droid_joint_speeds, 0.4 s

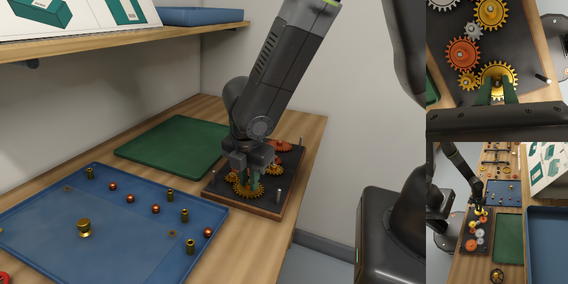R joints -9 44 117 -28 27 141, 412 -50 46, -6 -23 -97, -97 26 0, 18. Torso joints 465. Camera 263 483 428, 38 -81 -45, -90 -44 4

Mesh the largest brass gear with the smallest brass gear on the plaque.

[0.00, 0.01, 0.00, 0.00, 0.00, 0.01, 0.73, 0.000]
